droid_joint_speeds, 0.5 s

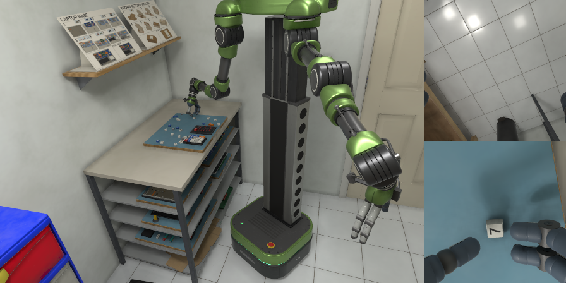R joints 99 18 72 37 -106 70, 72 -685 45, 0 0 -100, -96 -29 0, 26, tips 0 -22 129, 12 21 131, -12 21 131. L joints 50 78 3 -31 -107 -52, 467 759 295, 0 0 -100, -100 0 0, 126, tips 0 75 145, 12 -74 147, -12 -74 147. Torso joints 771. Base. Camera 1117 954 906, -51 -70 -49, -77 63 -10

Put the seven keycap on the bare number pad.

[0.01, 0.00, -0.08, -0.01, 0.07, -0.06, 0.80, 0.000, 0.000, 0.000, 0.000, 0.000, 0.000, 0.000, 0.000, 0.000, 0.00, 0.00, 0.00, 0.00, 0.00, 0.00, 0.00, 0.000, 0.000, 0.000, 0.000, 0.000, 0.000, 0.000, 0.000, 0.000, 0.000, 0.000, 0.000, 0.000]
